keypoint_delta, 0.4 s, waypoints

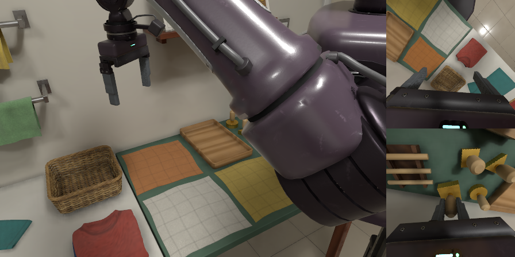R 250 563 1156, -25 94 23, -68 0 -74, 24. L -156 243 603, 0 100 0, -45 0 -89, 110. Base. Camera 648, -2 51 86, 100 4 0

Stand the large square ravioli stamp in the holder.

R547469473491500486521500525 L500500500500500500500500500 B500501500
